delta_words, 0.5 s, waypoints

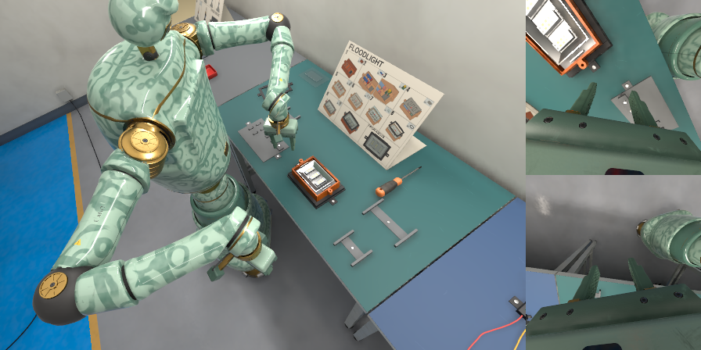R -130 665 204, 0 100 1, -81 0 58, 52. L -54 756 663, 1 100 0, -96 1 29, 58. Base. Camera 855, -14 81 57, 98 18 0

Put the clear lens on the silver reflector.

R right 0 tipaway 0 L right 56 down 1 away 181 ccw 17 B500500500
